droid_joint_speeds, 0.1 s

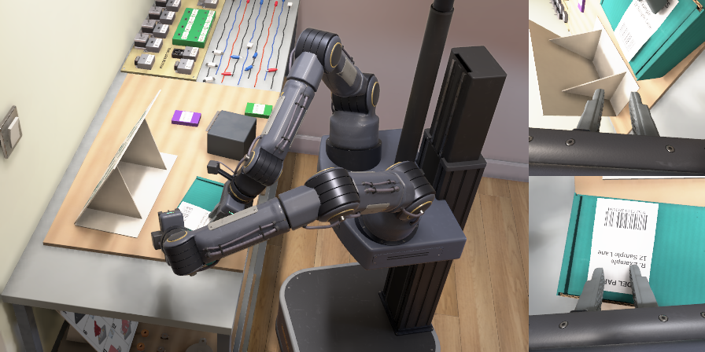R joints -53 59 -9 77 -43 55 91, 508 129 94, 48 -17 -86, -33 -95 1, 30. L joints 20 51 11 54 30 81 -14, 623 197 161, 9 -85 -52, -7 51 -86, 30. Torso joints 472. Base. Camera 697 1330 1330, -19 -72 -67, -98 20 6

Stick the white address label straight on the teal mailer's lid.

[0.00, 0.00, 0.00, 0.00, 0.00, 0.00, 0.00, 0.73, 0.19, -0.21, -0.06, -0.03, -0.05, 0.19, 0.00, 0.73, 0.000, 0.000, 0.000, 0.00]
